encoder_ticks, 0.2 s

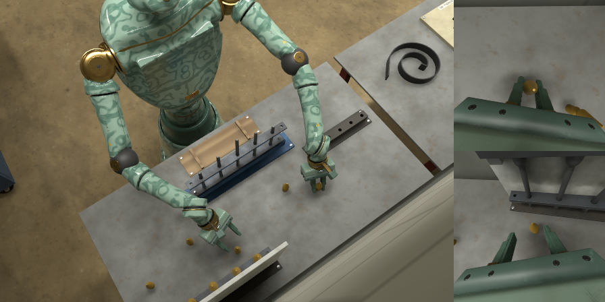R joints 53 21 -43 66 58 -66 24, 679 -174 80, 59 24 -77, 37 -93 -1, 56. L joints 73 20 -87 44 87 -49 22, 690 200 28, 47 -16 -87, -32 -95 0, 23. Torso joints 387. Base. Camera 868 -253 1394, -33 17 -93, 55 83 -4
2649,2284,1563,2804,2705,1297,2316,56,2878,2276,1053,2545,3039,1490,2294,23,387,0,0,2048

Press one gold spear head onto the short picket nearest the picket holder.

2649,2285,1563,2805,2705,1297,2317,56,2934,2354,1019,2698,3067,1440,2350,0,388,0,0,2048
